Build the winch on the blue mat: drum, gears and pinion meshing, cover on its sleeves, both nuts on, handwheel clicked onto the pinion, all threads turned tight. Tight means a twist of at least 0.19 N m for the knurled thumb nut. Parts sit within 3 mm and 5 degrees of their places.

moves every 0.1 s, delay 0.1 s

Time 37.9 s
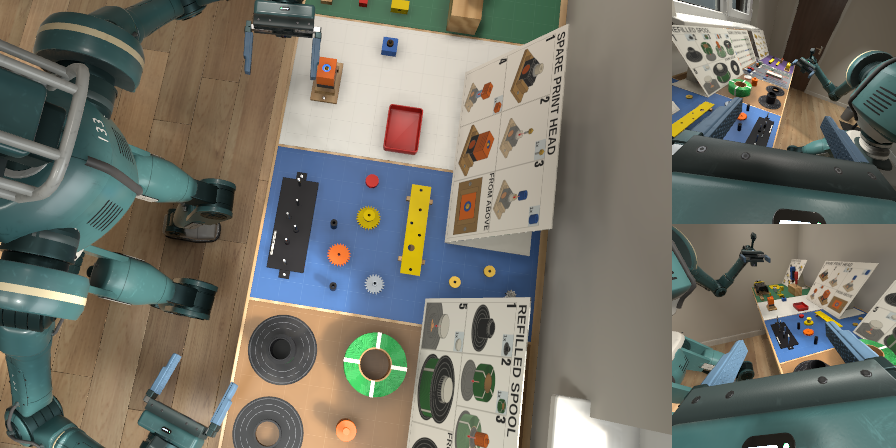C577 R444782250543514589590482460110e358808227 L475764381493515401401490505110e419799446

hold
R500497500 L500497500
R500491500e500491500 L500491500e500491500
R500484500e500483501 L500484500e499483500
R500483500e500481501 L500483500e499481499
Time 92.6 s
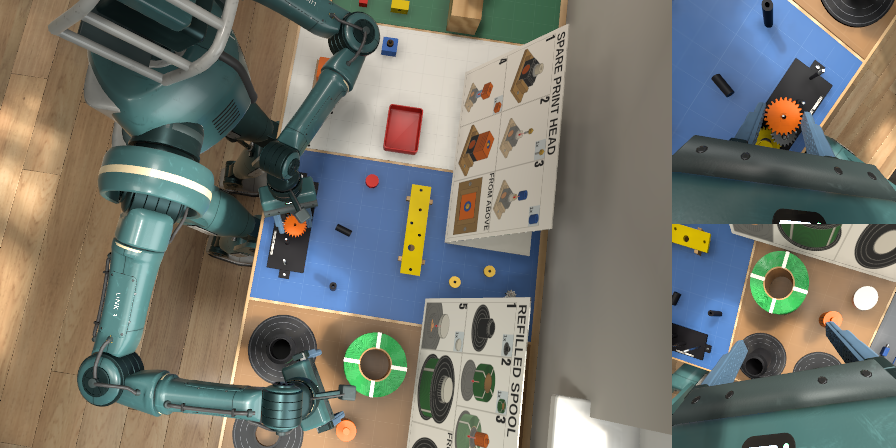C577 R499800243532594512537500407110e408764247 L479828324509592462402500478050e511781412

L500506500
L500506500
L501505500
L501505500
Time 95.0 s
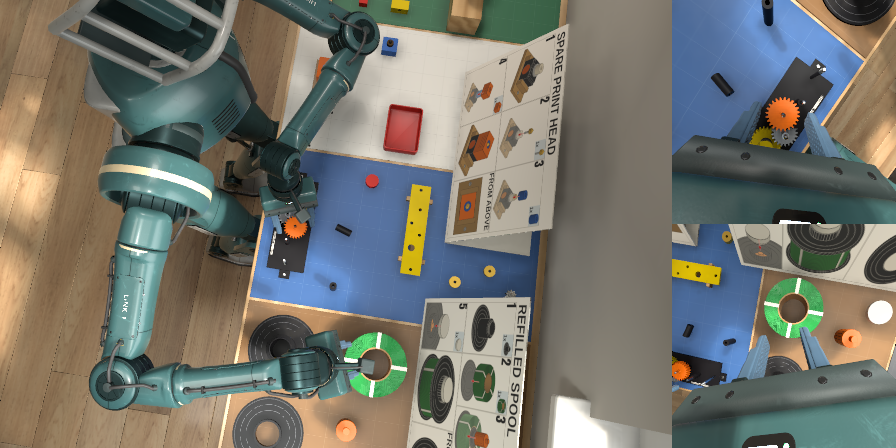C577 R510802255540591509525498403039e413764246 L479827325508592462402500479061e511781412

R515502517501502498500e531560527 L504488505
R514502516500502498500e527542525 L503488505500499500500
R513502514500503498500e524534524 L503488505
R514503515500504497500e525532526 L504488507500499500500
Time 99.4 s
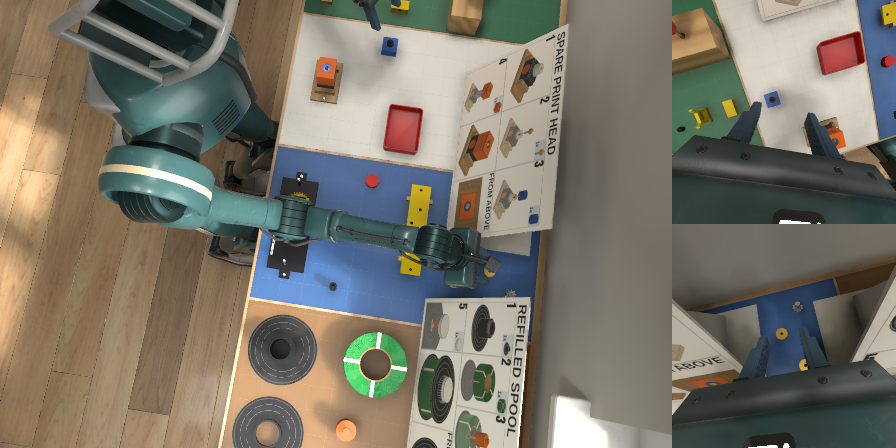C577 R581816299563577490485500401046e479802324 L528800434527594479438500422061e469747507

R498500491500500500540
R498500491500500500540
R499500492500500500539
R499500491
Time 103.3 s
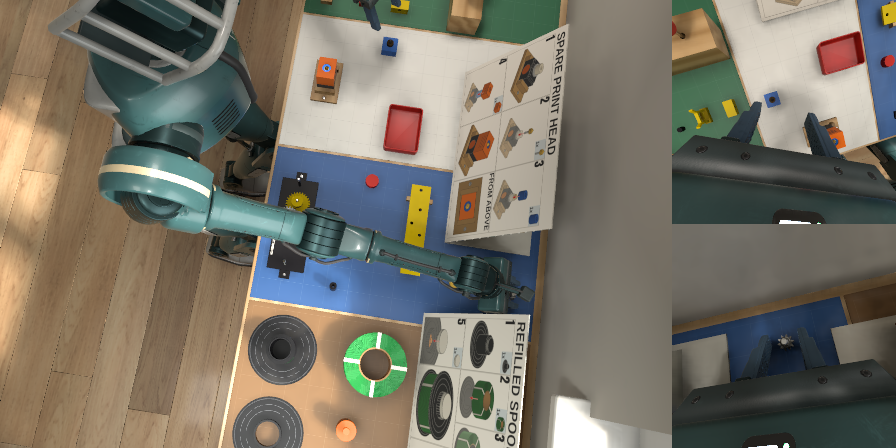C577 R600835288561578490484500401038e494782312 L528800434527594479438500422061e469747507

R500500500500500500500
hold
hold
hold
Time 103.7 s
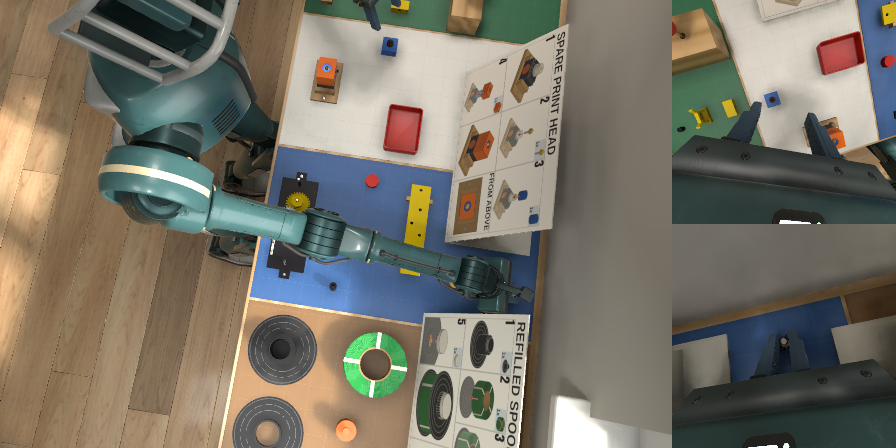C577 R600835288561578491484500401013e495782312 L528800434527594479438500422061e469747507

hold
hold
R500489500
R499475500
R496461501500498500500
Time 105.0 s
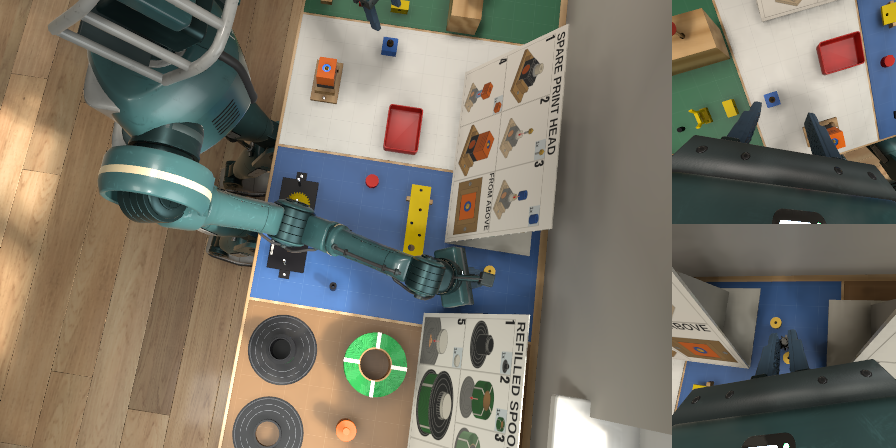C577 R572816295561578510515500401013e478803322 L528800434527594479438500422061e469747507

R444501514500481500500e469521499
R445501514501482501500e469519497
R444501514501482501500
R444501513500481501500e465516488
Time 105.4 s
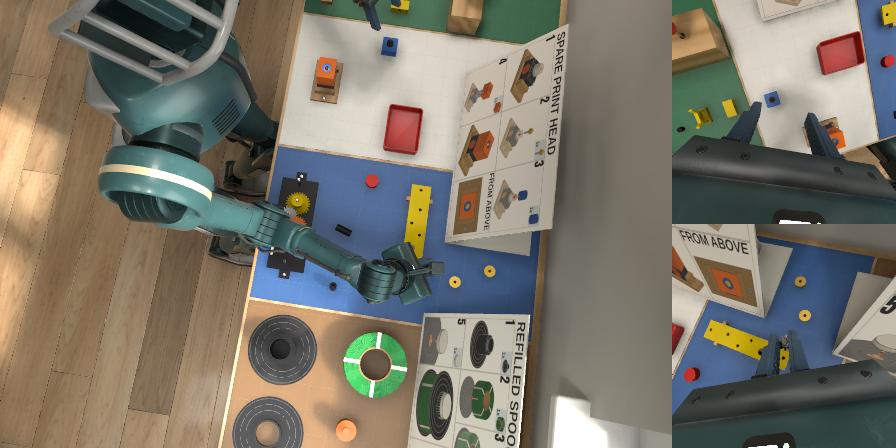C577 R549816302557578525541500409013e464813323 L528800434527594479438500422061e469747507

R444500513500481500500e458517474
R443501513501481500500e452514466
R442501513501482501500e449509463
R443500514501482501500e447503462
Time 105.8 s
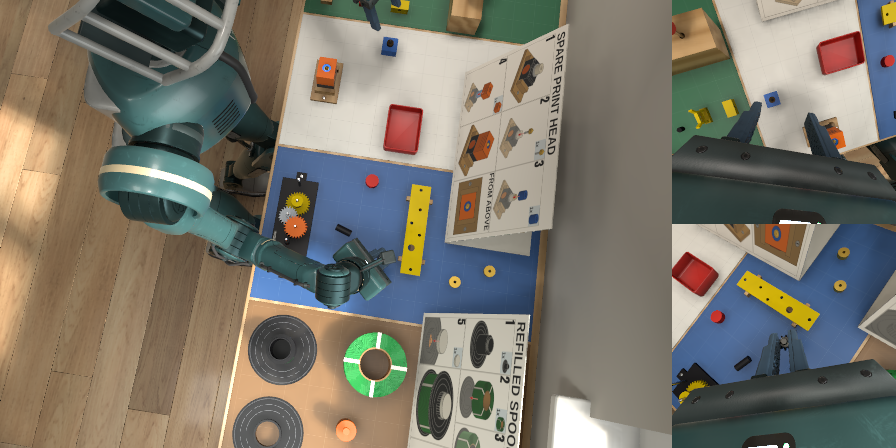C577 R525816307548578539563499423013e446819314 L528800434527594479438500422061e469747507

R443500513501481501500e445498461
R443501513501481501500e442491461
R443501513501482500500e440484461
R445502511501482500500e441477462
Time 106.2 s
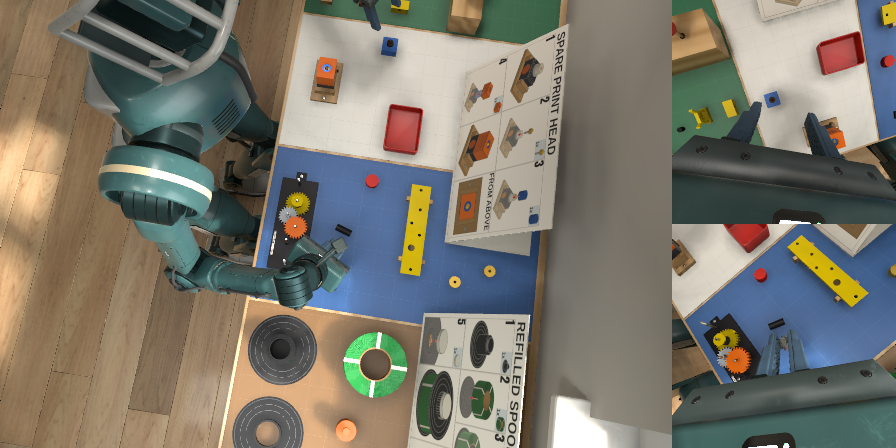C577 R500816313536579550582500442013e423819298 L528800434527594479438500422061e469747507

R449504508501482501500e445470464
R460507506501486501500e454470472
R471510506501491500500e464476483
R483509506500496500500e478486493
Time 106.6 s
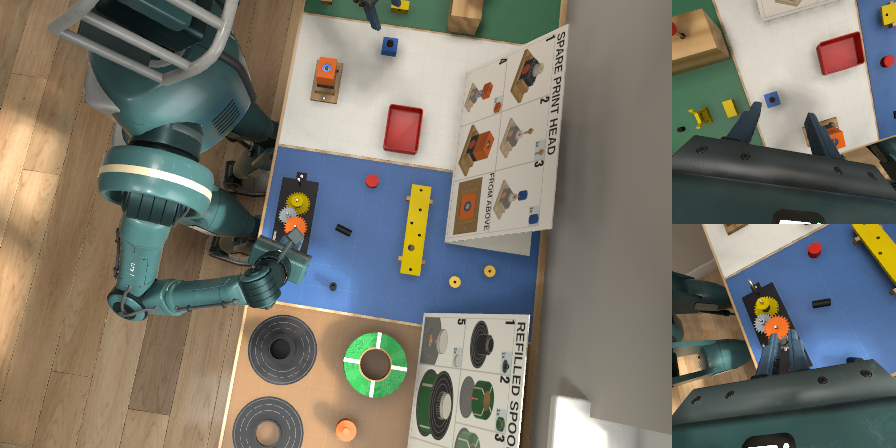C577 R479818317522579558593500464013e399808284 L528800434527594479438500422061e469747507

R492506504
hold
hold
hold
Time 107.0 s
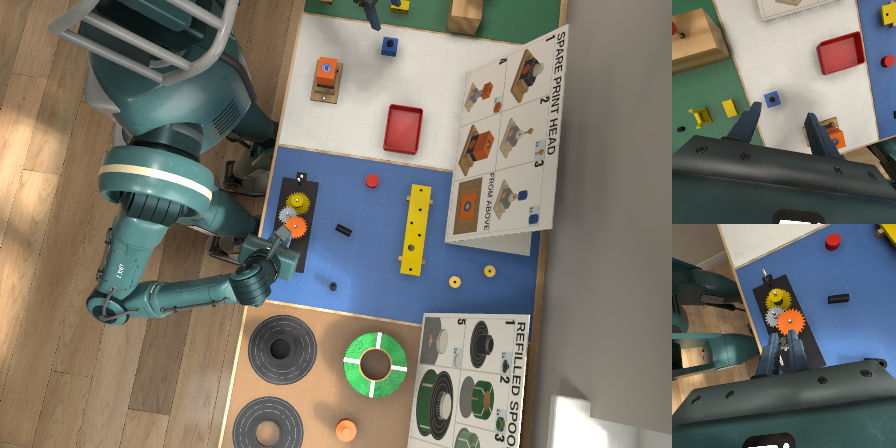C577 R474820319520579558594500467013e393804283 L528800434527594479438500422061e469747507

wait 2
R500501500
R501503501500499500500
R502505502
R502505501500499500500
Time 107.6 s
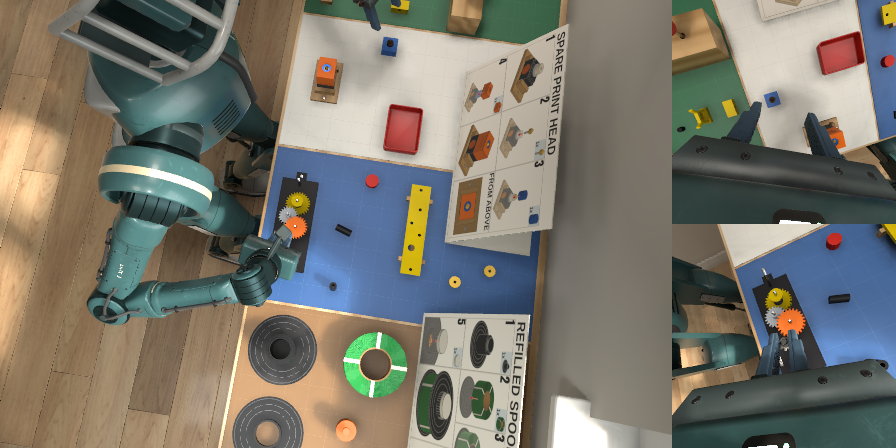C577 R475821319520579558595500468013e393804283 L528800434527594479438500422061e469747507

R502505501500499500500
R502505501500499500500
R501506501
R500506500
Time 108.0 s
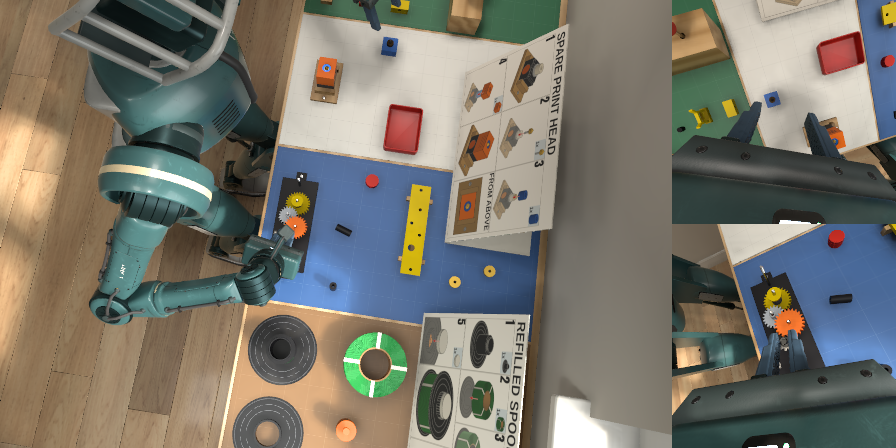C577 R476823320519579559595500469013e394805283 L528800434527594479438500422061e469747507

R500506500
R500506500
R500506500
R500506500
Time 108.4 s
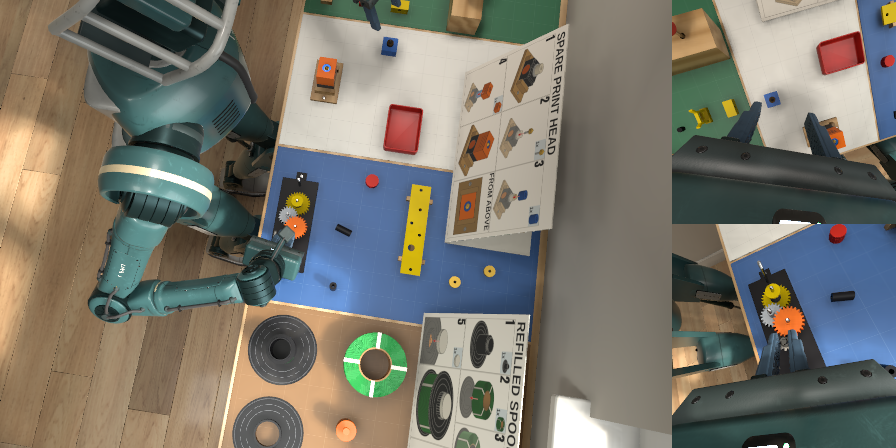C577 R476826320519579559595500469013e393805284 L528800434527594479438500422061e469747507

R500505500
R500505500
R500504500
R500503500
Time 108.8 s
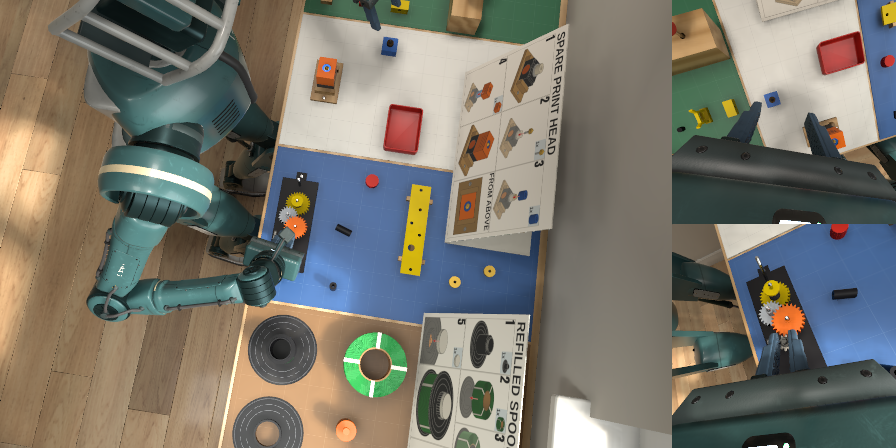C577 R476828320519579559595500469013e393805285 L528800434527594479438500422061e469747507

hold
R500500500500500500500
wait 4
R500500500500500500511 L498501489500502500479
R501499499 L496503476500503500500
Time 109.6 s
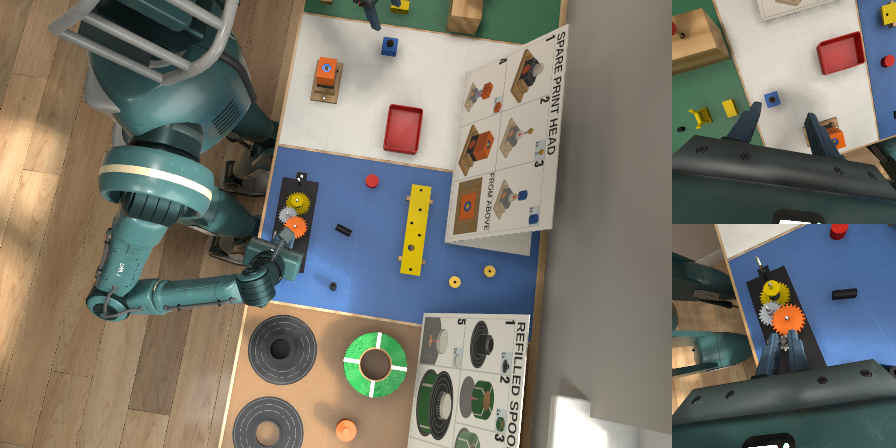C577 R476828320519578559595500469013e392805285 L528800434527594479438500422060e469747507

R507494494 L494506462500505500500
R513487487500501500500 L493507453500507500500
R515481475499505501500 L492508448499507500500
R516477464497510502500 L491508446499507500500
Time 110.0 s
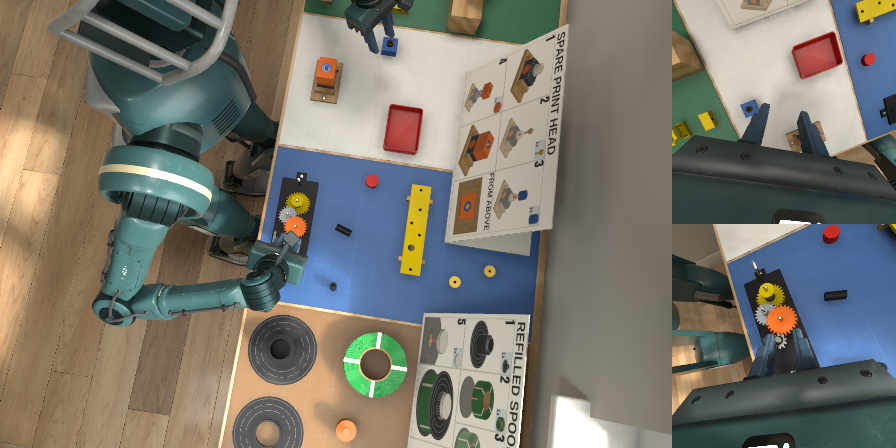C577 R479824316520579559595500468024e396805282 L526803417525594476431500427040e481753501

R510477461496514504500 L489507446499507500500e542518465
R506479460495516504500e502486480 L488507447499508499500e540515461
R507482459495517504500e500481476 L488507447499508499500
R510484457496517504500e504483478 L489507447499508500500
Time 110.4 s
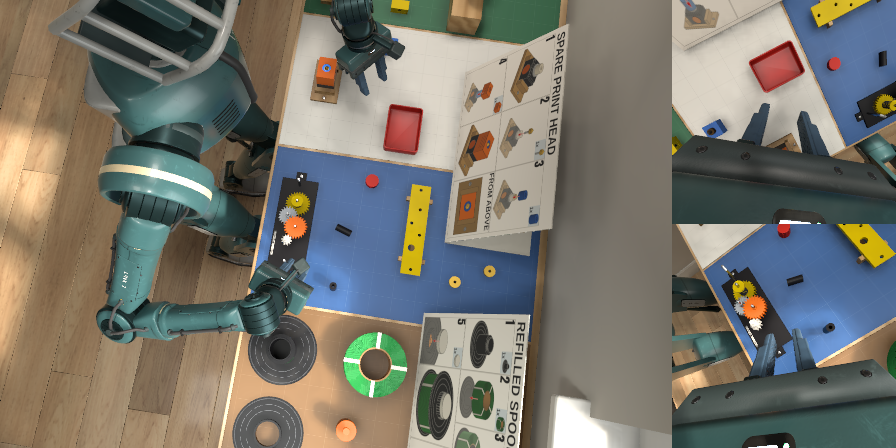C577 R483815299526583549586503449024e400801274 L521806394523594473423500436040e499761486

R513486454496516504500e509487482 L489507447500507500500
R514487451495516504500 L490507447500507500500
R515488450495516504500 L490507447499508500500
R515489450495517504500 L489507447499508500500
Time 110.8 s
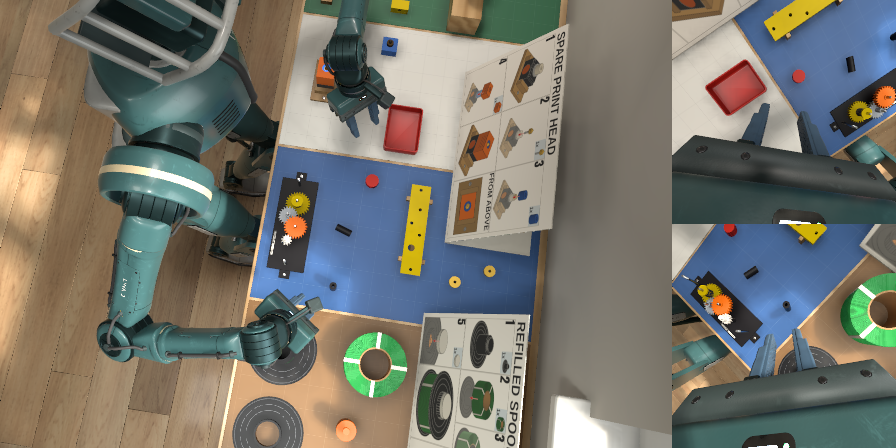C577 R488809279532588536571504429024e403795266 L516809371520593470417500444040e513767465

R515488450495517504500 L489507447499507500500
R514488449495516504500 L490507447499507499500
R514488451495516504500 L490507447499508499500
R513489454495515504500 L489507447499508500500
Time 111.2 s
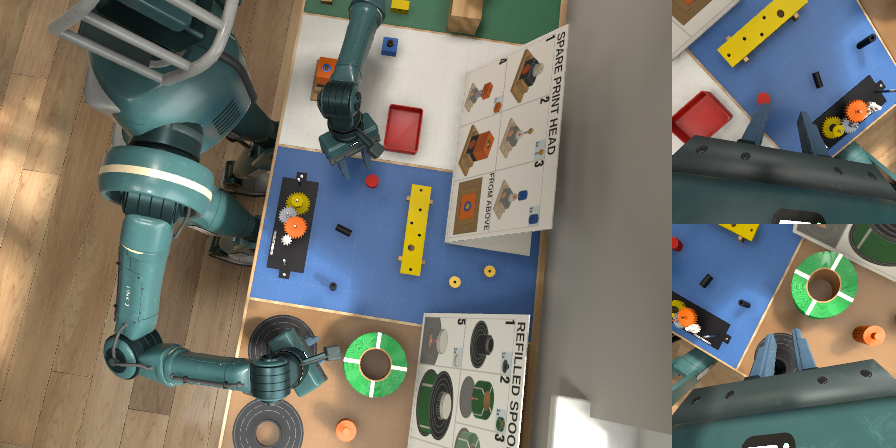C577 R495803257533592522551502414024e410788258 L511812348517593468411500454040e518771442

R510491464496512503500 L490507447499508500500
R507494476498508502500 L490507447499507500500
R504497488499504501500 L490507447498507500500
R501499496499502500500 L490507448498508500500
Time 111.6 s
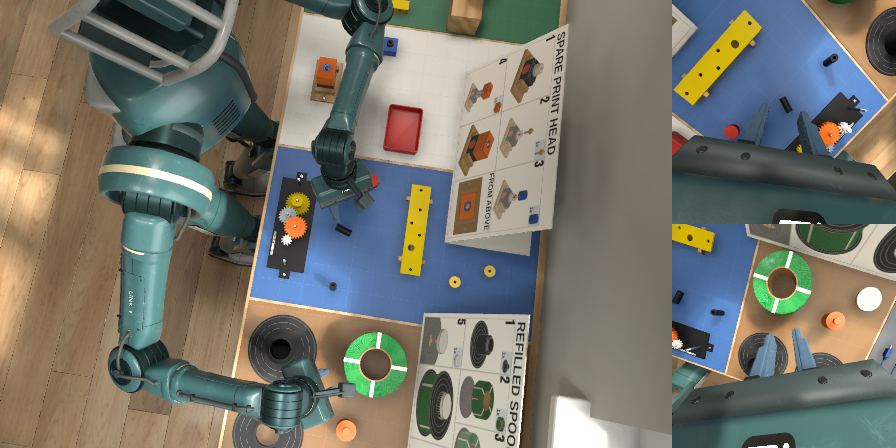C577 R499800244532594513537501407024e415781252 L507815325513593465407499464040e517772420

L490507448499508499500
L490507448499508499500
R500501500 L491510451499507500500
L492514457499506500500
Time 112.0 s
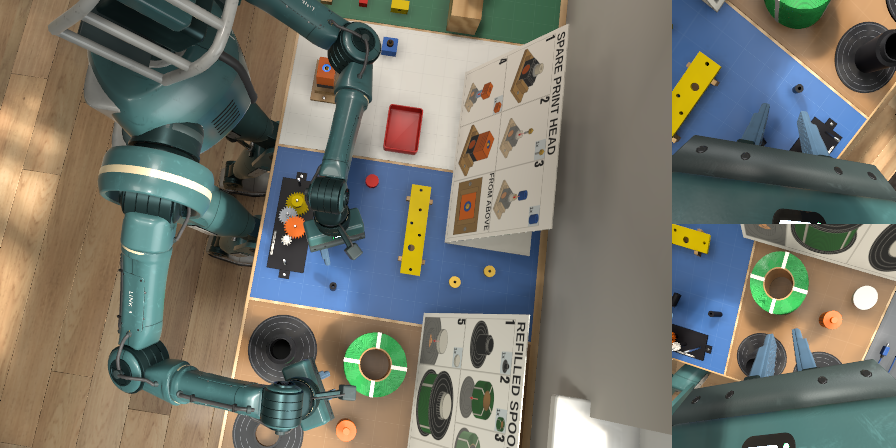C577 R499800243532594512536500407024e415780252 L502818303509593463403500476040e510772400

L495518472
L498520487499502500500
L501515496499501500500
L501508499
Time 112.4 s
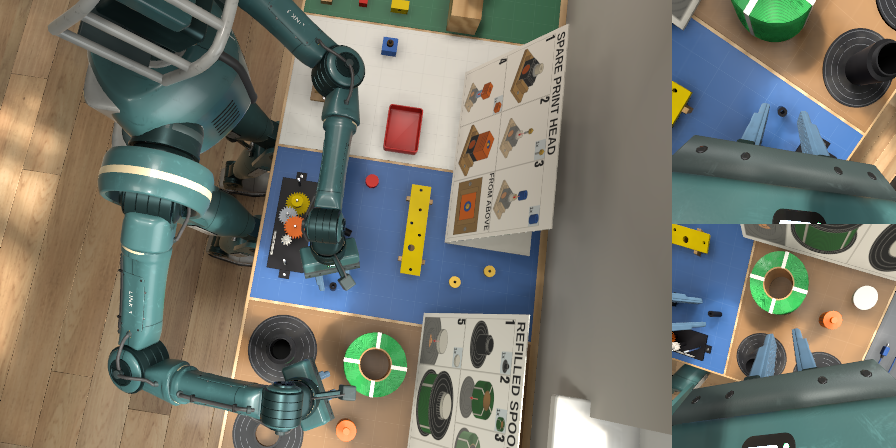C577 R499800243532594512536500407024e415780252 L500826292507592462402500480040e503773388

L500503500
hold
hold
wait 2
L500508499
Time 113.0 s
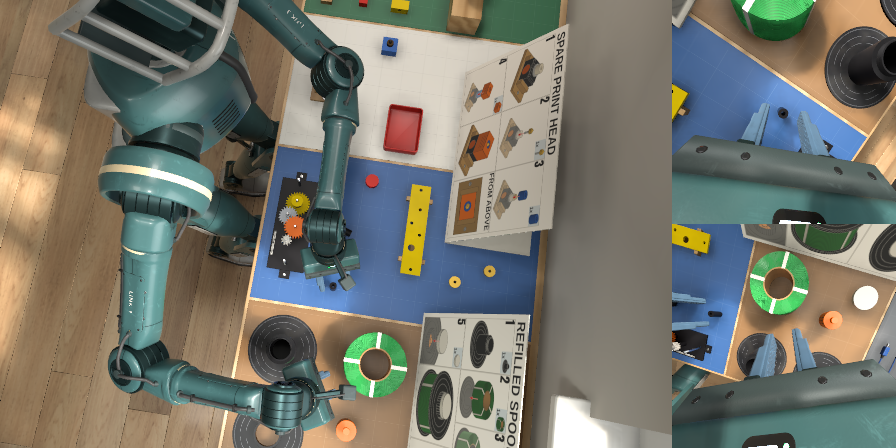C577 R499800243532594512536500407024e415780252 L500827292507592462402500480040e502774388

L500515499500500499500
L500513499
hold
hold
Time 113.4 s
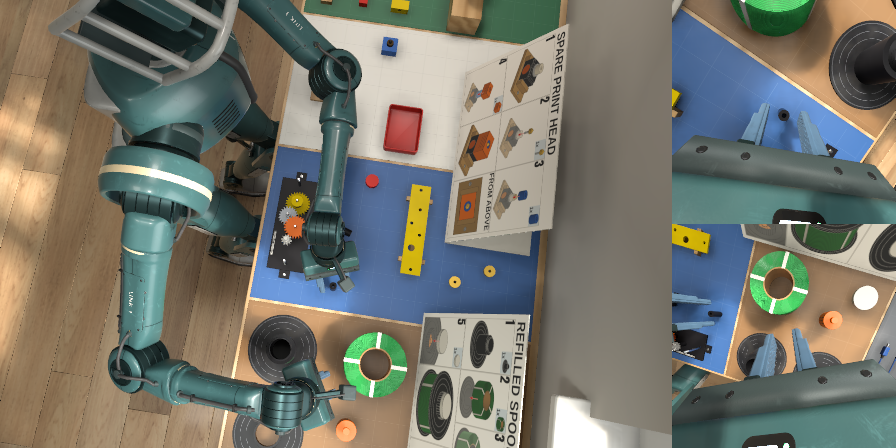C577 R499800243532594512536500407024e415780252 L500831292508592462402501480040e501775388

L499500500
hold
hold
L500502500499502500500
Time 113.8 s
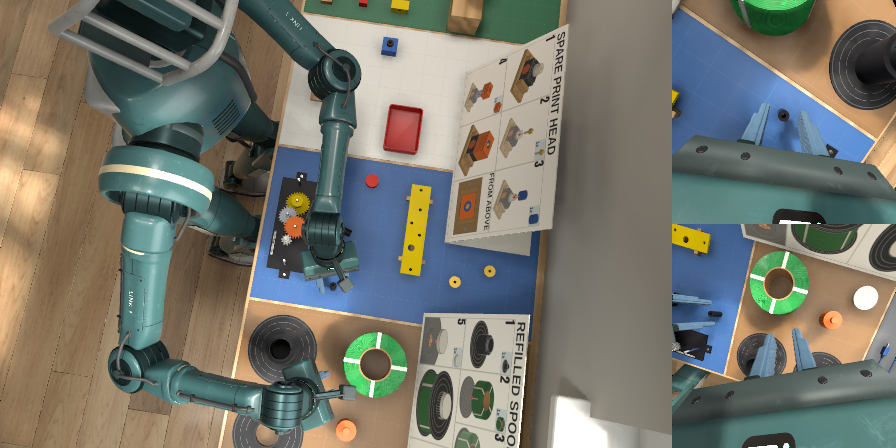C577 R499800243532594512536500407024e415780252 L500831292508592462402501480040e501775388

L500505499498505500500
L499507499497507500500
L499508500497508500500
L500507500497507500500
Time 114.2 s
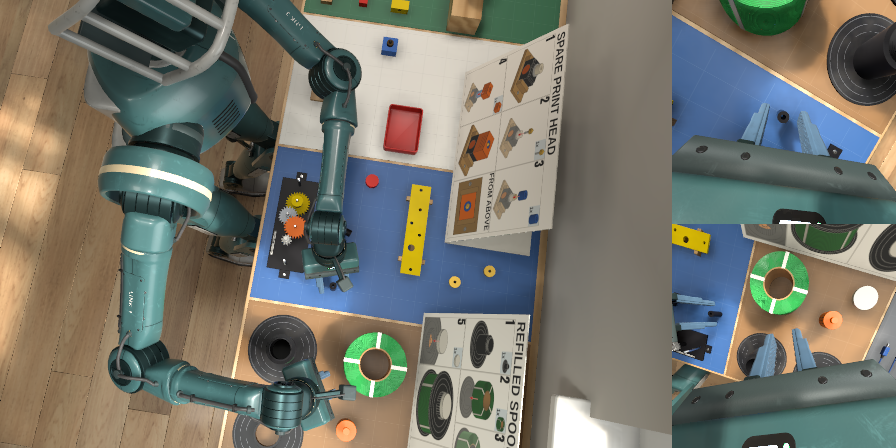C577 R499800243532594512536500407024e415780252 L499834292505591458401500488040e501777389

L500505499498505500500
L499503500499503500500
hold
L500501500
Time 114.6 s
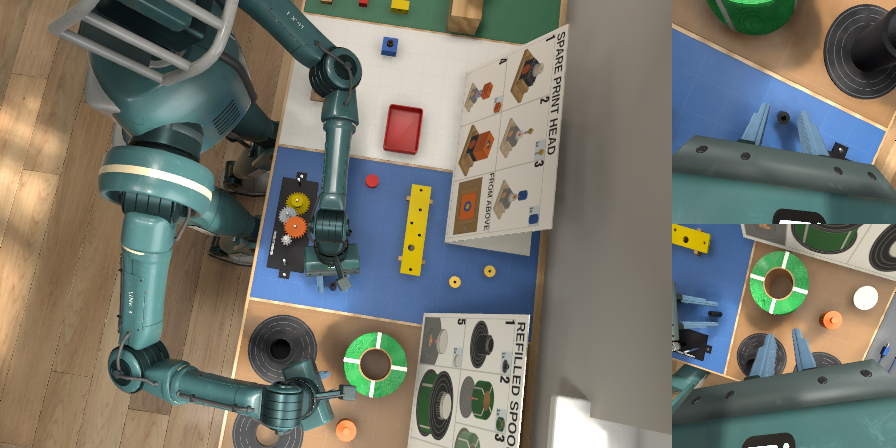C577 R499800243532594512536500407024e415780252 L499835292502590456400500495040e501778391

hold
L500500500500500500468
hold
hold
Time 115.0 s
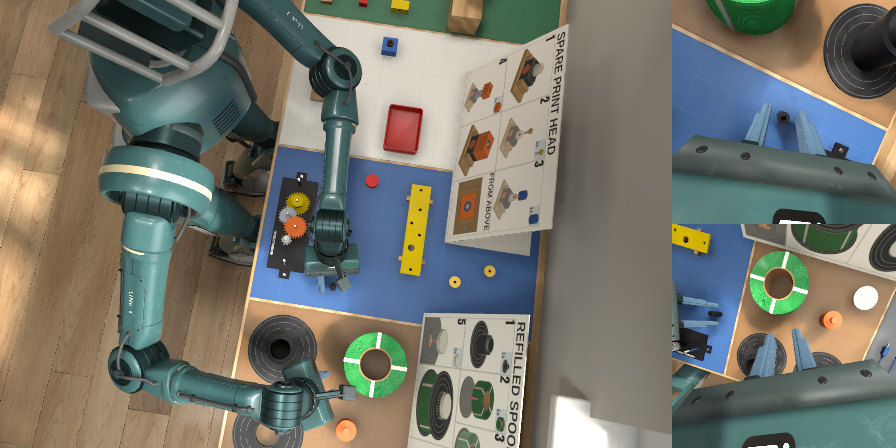C577 R499800243532594512536500407024e415780252 L499836292502590456400500495030e501778391

hold
hold
hold
hold
L500500500500500500494
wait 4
L497489500
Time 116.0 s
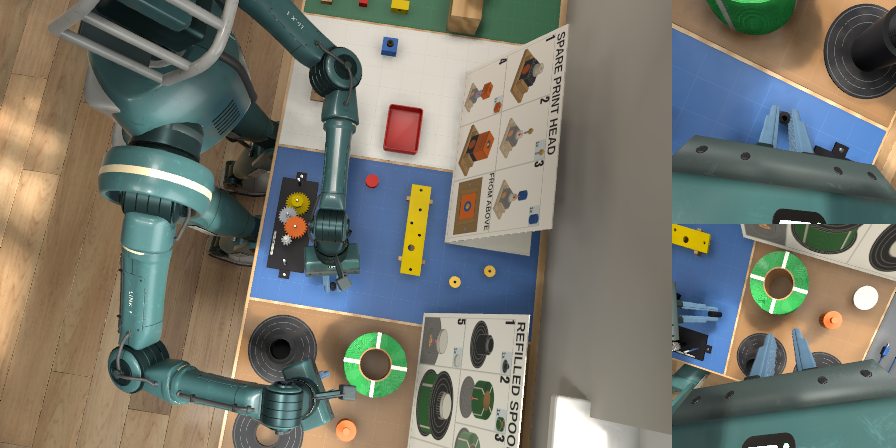C577 R499800243532594512536500407024e415780252 L499836292502590456400500495014e501778391

L494477501
L491463502
L486457504
L475464512
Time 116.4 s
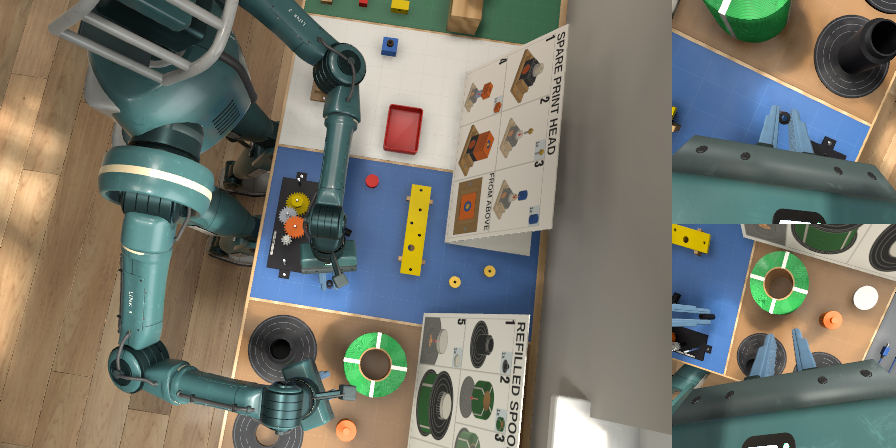C577 R499800243532594512536500407024e415780252 L497827292502590456400500495014e504775392

L465477521
L460491528500501500500
L460501529
L468507523
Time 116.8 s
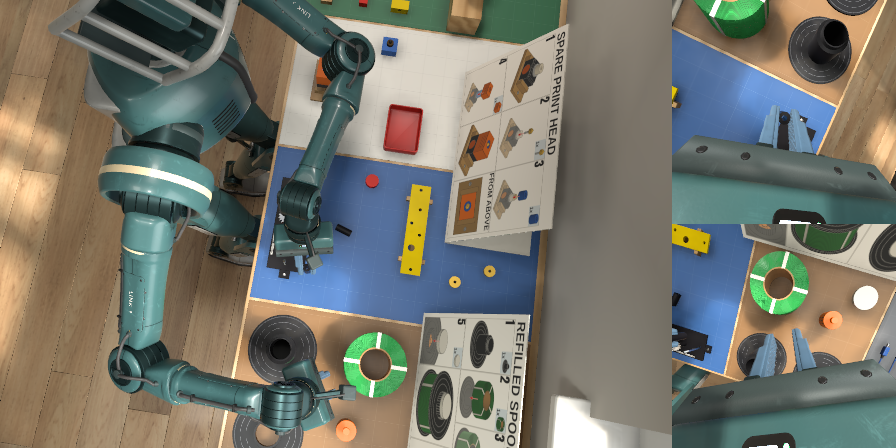C577 R499800243532594512536500407024e415780252 L484816300502589455400500495014e508772396

L477510516
L488509508
L496506503
L500503500
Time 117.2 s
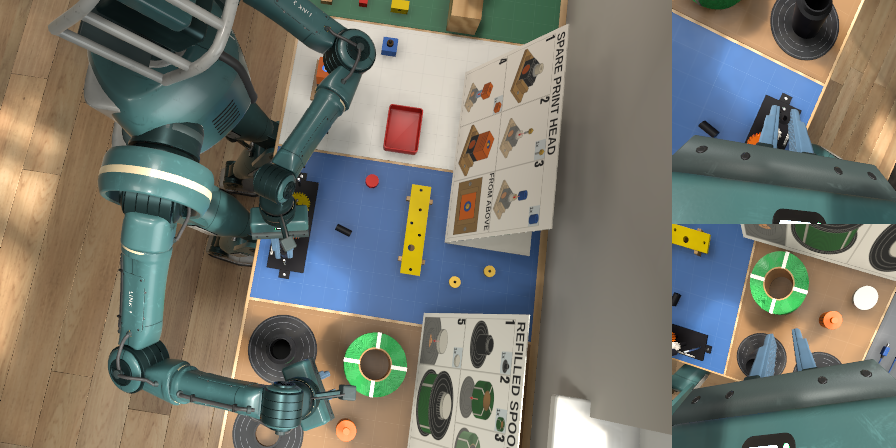C577 R499800243532594512536500407024e415780252 L474819308502590455400500495014e508775399

hold
hold
L499500500
hold
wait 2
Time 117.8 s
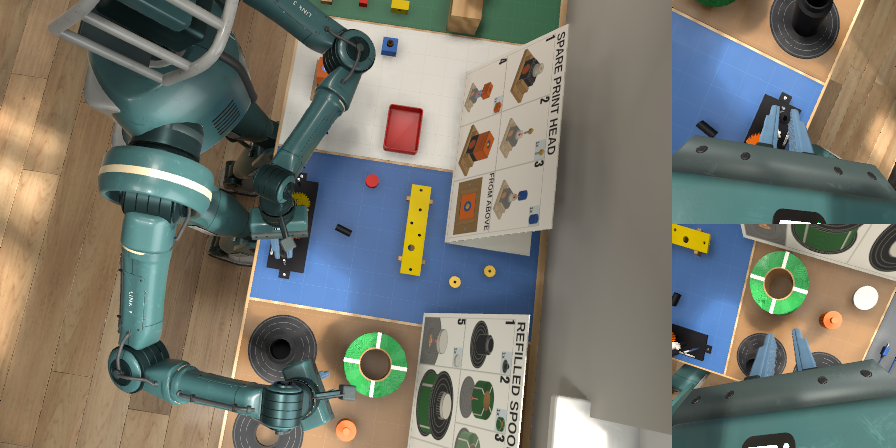C577 R499800243532594512536500407024e415780252 L473819308502590456400500495014e508776399

L500501499
L500501497
L499501495
L499501494
L500502494
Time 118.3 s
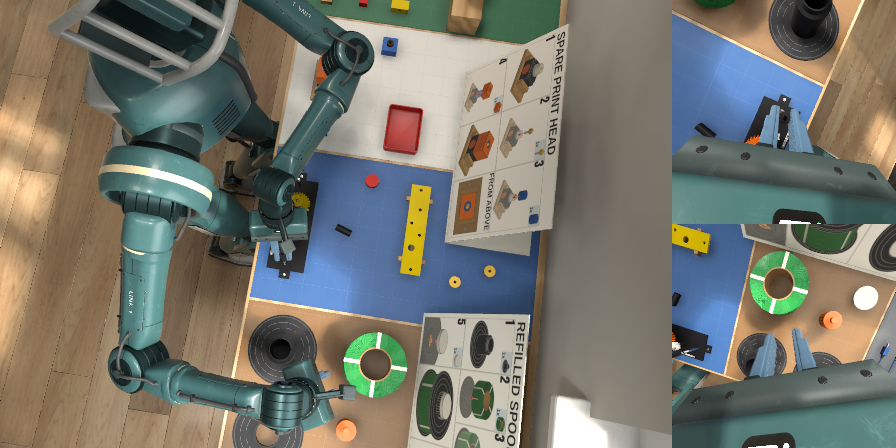C577 R499800243532594512536500407024e415780252 L473820306502590456400500495014e507776398

L500503496
L499505499
L500506500
L501506500
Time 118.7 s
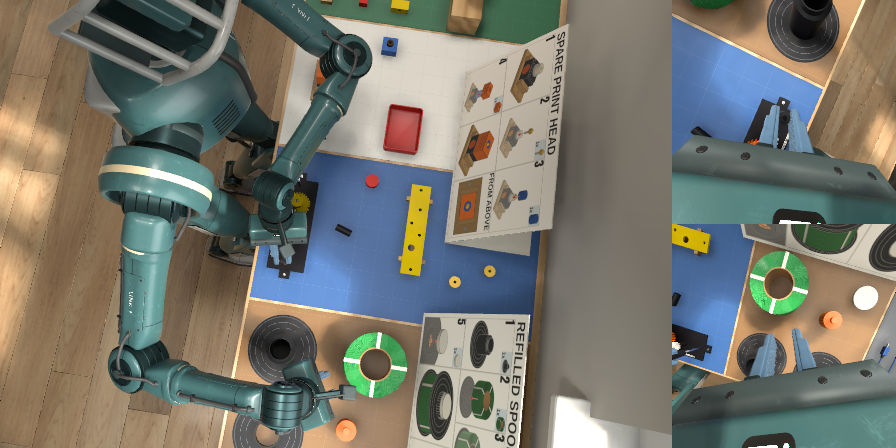C577 R499800243532594512536500407024e415780252 L473821305502590456400500496014e506776396

L500507500
L500506500
L500505500
L500506500
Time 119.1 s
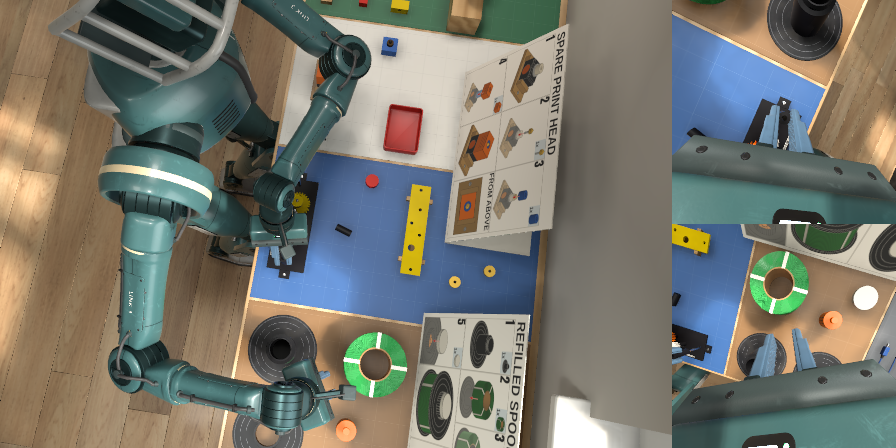C577 R499800243532594512536500407024e415780252 L473824305502590456400500495014e506777397

L500506500
L500506500
L500505500
L500506500
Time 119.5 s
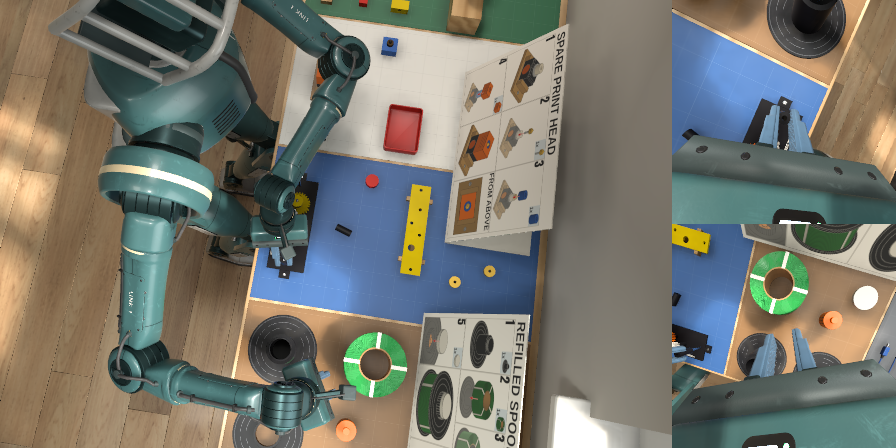C577 R499800243532594512536500407024e415780252 L473826305502590456400500496014e506778397

L500506500
L500506501
L500505501
L500506500
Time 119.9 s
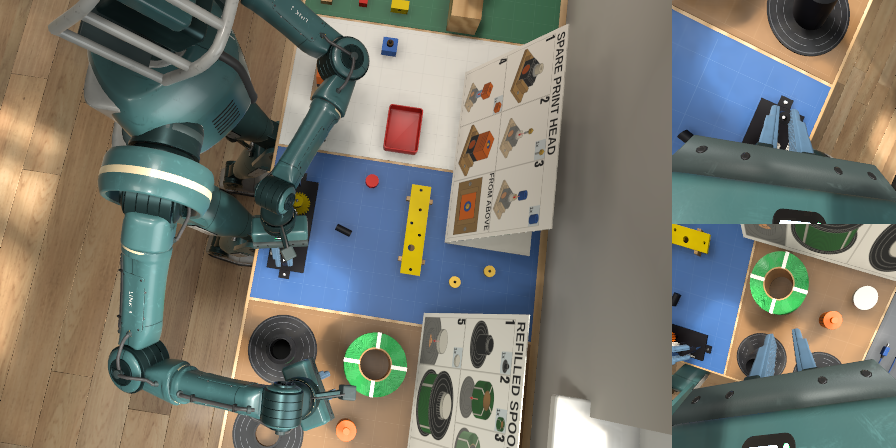C577 R499800243532594512536500407024e415780252 L473829305502589455400500495014e505779397

L500506500
L500506500
L500506500
L500506500
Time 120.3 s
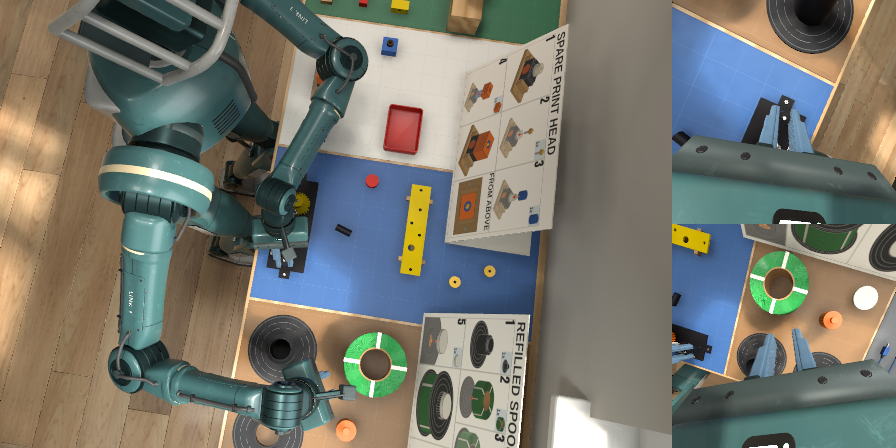C577 R499800243532594512536500407024e415780252 L473831305502590455400500496014e505780398

L500505500
L500505500
L500506500
L500505500
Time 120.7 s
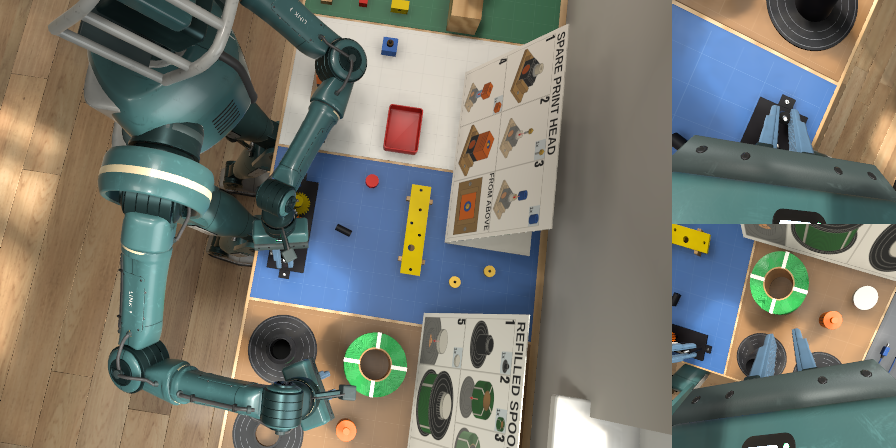C577 R499800243532594512536500407024e415780252 L473834305502590456400500495014e504781398

hold
L500502501
hold
L500500500500500500500
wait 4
L500500500500500500512
hold
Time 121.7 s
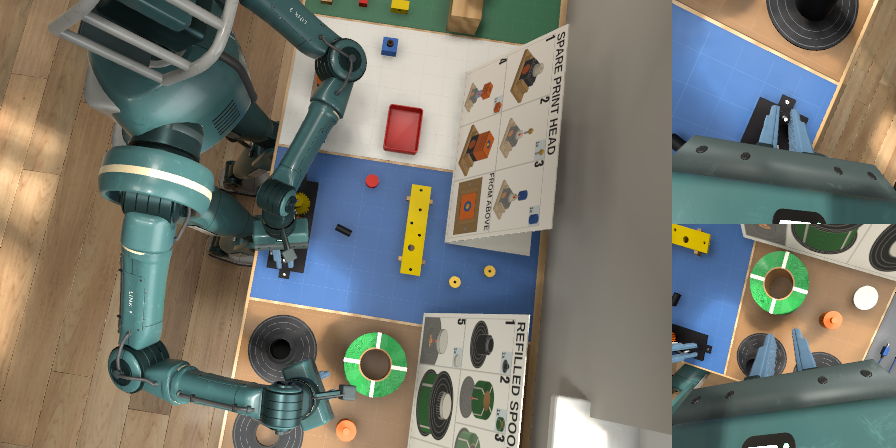C577 R499800243532594512536500407024e415780252 L473834305502589455400500496014e504782398

hold
hold
L500495500
L500485500
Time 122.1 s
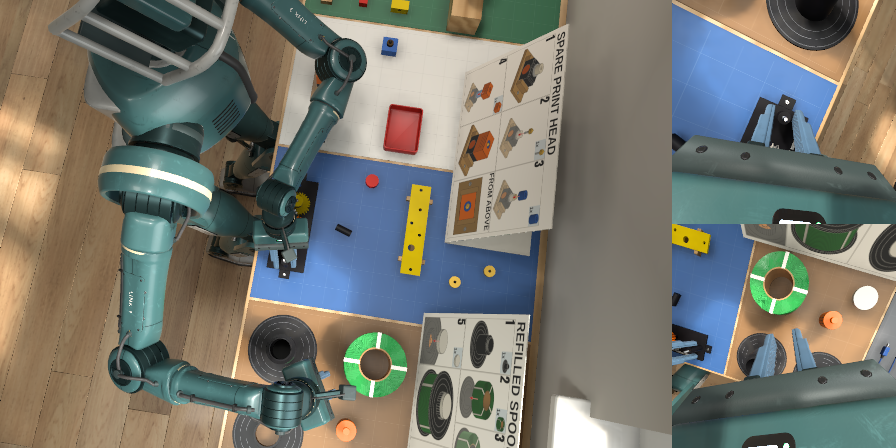C577 R499800243532594512536500407024e415780252 L473834305502589455400500496026e504782398

L500474501501502499500
L502468501502504498500
L504473502502507496508
L506484504504512494500
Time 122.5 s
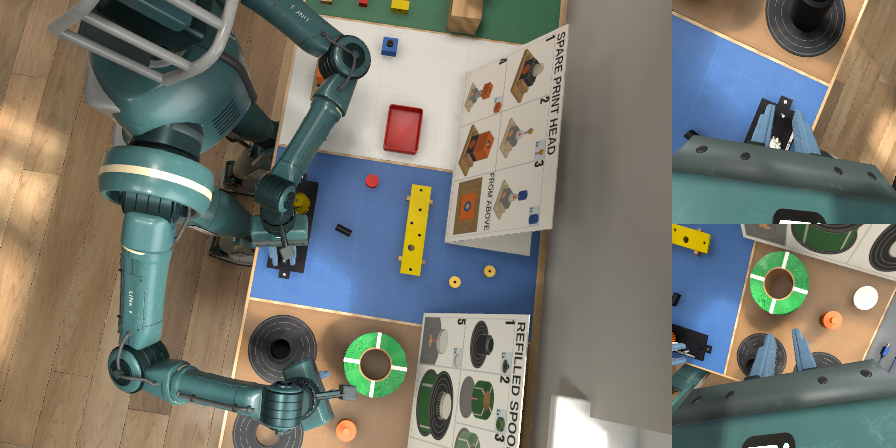C577 R499800243532594512536500407024e415780252 L473825305502590456400501498026e506777397

L508494506505514493500
L509499506505515492500
L509502506505515492500
L508502506505515492500
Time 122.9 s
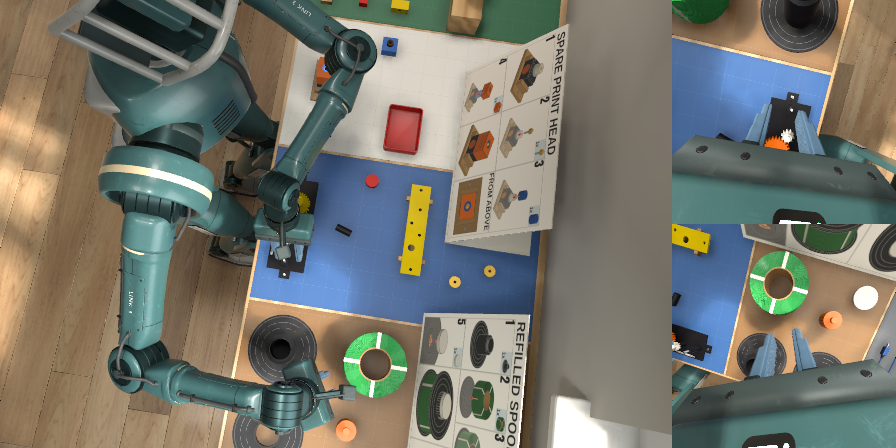C577 R499800243532594512536500407024e415780252 L477821307503592461402511518034e509770396

L508502506505515492500
L509501506506515492500
L509501506506514492500
L509501506505514492500
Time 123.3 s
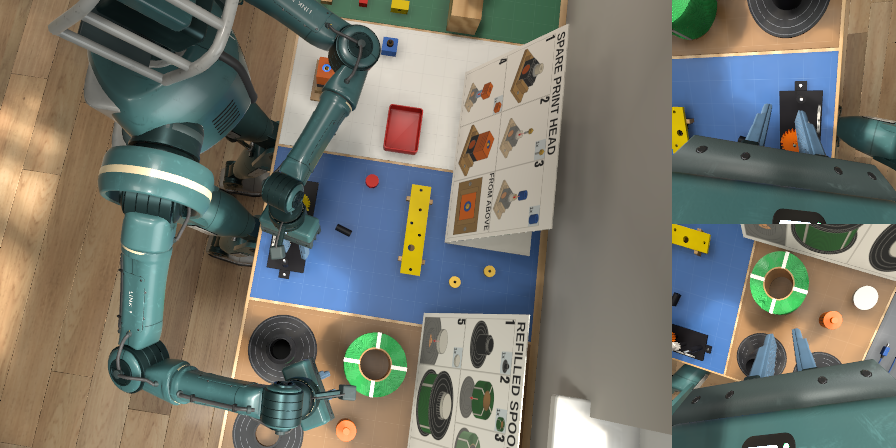C577 R499800243532594512536500407024e415780252 L480821310507594468411520540034e510766395

L508502506505515492500
L509501506505515492500
L509501506505515492500
L509501506505515492500
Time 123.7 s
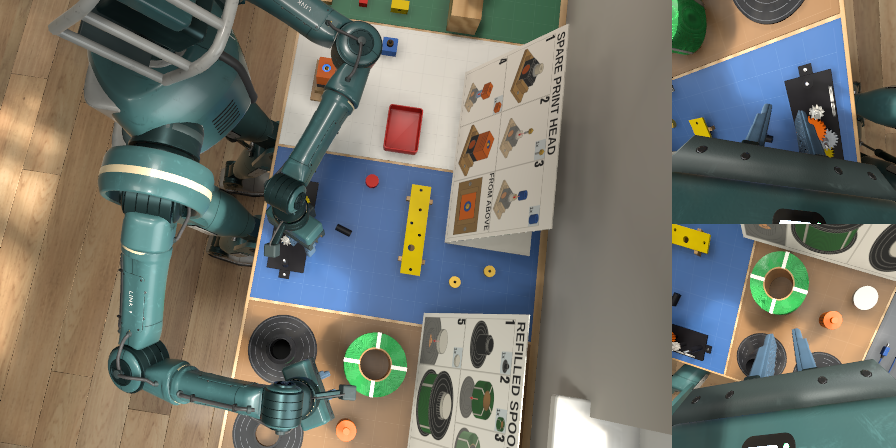C577 R499800243532594512536500407024e415780252 L484822313512596473425526560034e511761395

L509501505505515492500
L509501505505514492500
L509501506506514492500
L509501506506515492500
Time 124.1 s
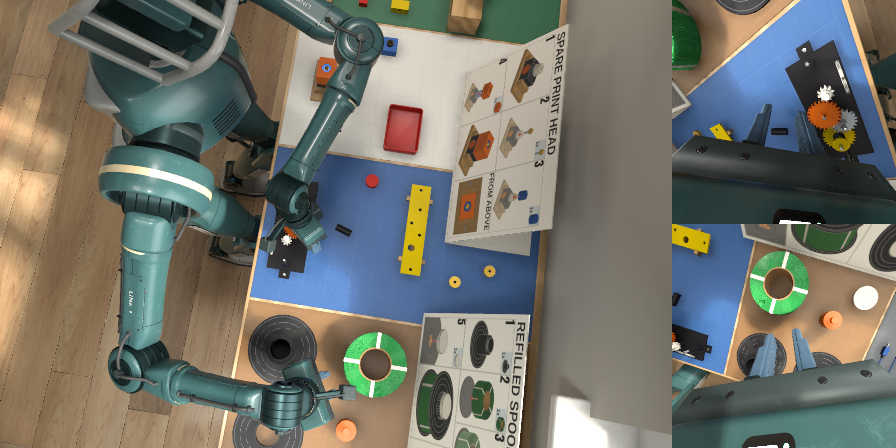C577 R499800243532594512536500407024e415780252 L488822315518596477443529577034e512757394

L509501505505515492500
L509501505505515492500
L509501505505515492500
L509501505505515492500
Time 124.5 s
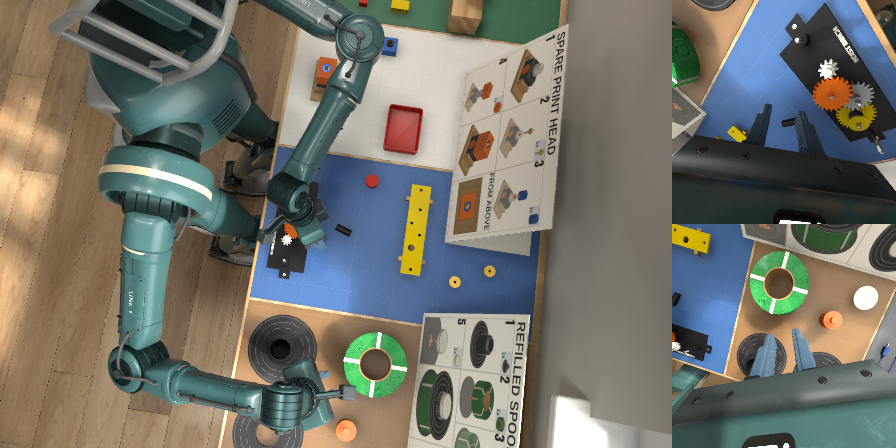C577 R499800243532594512536500407024e415780252 L492823317525595480466528590034e512753394

L509500505505514492500
L510501505505514491500
L509501505505515491500
L509501505505515492500
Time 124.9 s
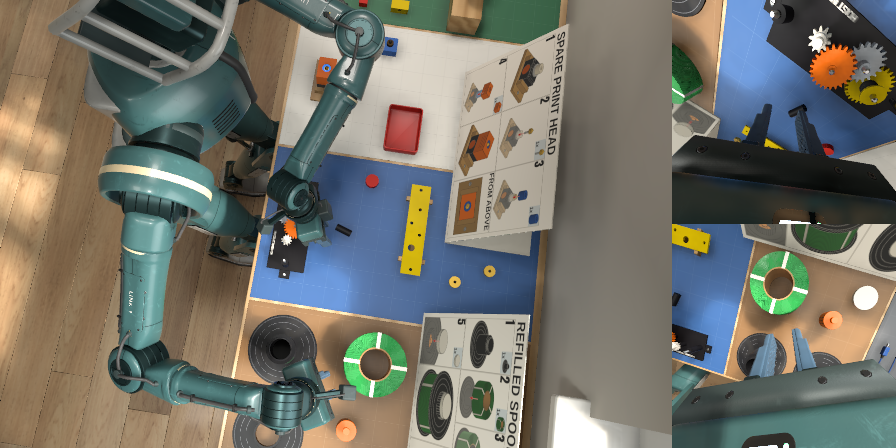C577 R499800243532594512536500407024e415780252 L496823320532593481490524597034e512749394

L509500505505514492500
L510501505506514492500
L509501504506515492500
L509502505505515492500e503496503
